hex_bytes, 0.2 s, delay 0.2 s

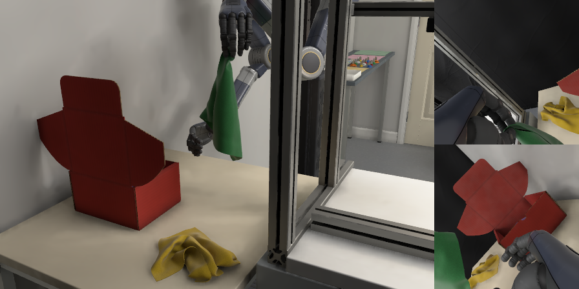R -35 422 1198, 30 11 -95, -95 0 -30, 41, tips 15 19 124, 21 75 126, 4 75 126, -13 75 122, -28 78 109. L 24 148 1061, -1 96 -27, 4 27 96, 0, tips 15 -41 123, 21 -56 125, 4 -56 125, -13 -52 122, -27 -54 110. Base. Camera 549, -1 34 94, 100 3 0

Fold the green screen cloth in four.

7ED7AD84780E7FF800944800800800800800800800800800800800800800800800800800800800800800FFF800800800800800800800800800800800800800800800800800800
